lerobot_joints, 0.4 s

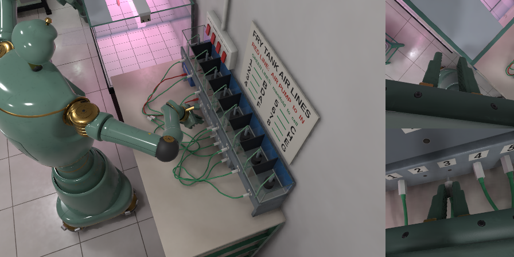R joints 95 75 -117 117 47 -72 118, 497 -441 52, 59 -33 -74, -50 -87 -1, 11. L joints 122 53 -74 116 151 -134 115, 434 237 383, 35 0 -94, 1 -100 0, 26. Torso joints 316. Base. Camera -192 -944 1351, 41 33 -85, 64 -77 2
{"right_j1.pos": 95.4, "right_j2.pos": 75.2, "right_j3.pos": -116.9, "right_j4.pos": 117.1, "right_j5.pos": 47.0, "right_j6.pos": -72.0, "right_j7.pos": 118.4, "right_grip.pos": 10, "left_j1.pos": 122.2, "left_j2.pos": 53.2, "left_j3.pos": -73.9, "left_j4.pos": 116.4, "left_j5.pos": 150.6, "left_j6.pos": -134.4, "left_j7.pos": 115.5, "left_grip.pos": 24, "t1.pos": 315.7, "forward.pos": 0.0, "left.pos": 0.0, "turn_left.pos": 0.0}

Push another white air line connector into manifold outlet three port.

{"right_j1.pos": 95.7, "right_j2.pos": 75.0, "right_j3.pos": -116.6, "right_j4.pos": 114.7, "right_j5.pos": 49.1, "right_j6.pos": -70.2, "right_j7.pos": 115.7, "right_grip.pos": 0, "left_j1.pos": 122.2, "left_j2.pos": 53.2, "left_j3.pos": -73.9, "left_j4.pos": 116.4, "left_j5.pos": 150.6, "left_j6.pos": -134.4, "left_j7.pos": 115.5, "left_grip.pos": 24, "t1.pos": 315.7, "forward.pos": 0.2, "left.pos": 0.0, "turn_left.pos": 0.0}
